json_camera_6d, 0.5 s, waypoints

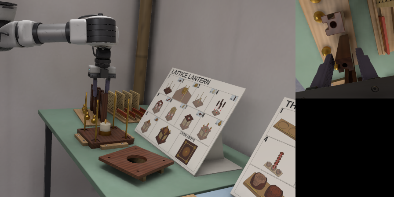R -205 -20 1414, -9 97 21, 92 0 40, 40. Base. Camera 420, 9 -97 -22
{"arm": {"position": [-0.205, -0.020, 1.414], "rotation": [-0.389, -0.232, 0.892, 0.917, -0.001, 0.400], "gripper": 0.040}, "base": [0.000, 0.000, 0.000]}

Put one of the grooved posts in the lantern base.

{"arm": {"position": [-0.205, -0.020, 1.414], "rotation": [-0.389, -0.232, 0.892, 0.917, -0.001, 0.399], "gripper": 0.002}, "base": [0.000, 0.000, 0.000]}
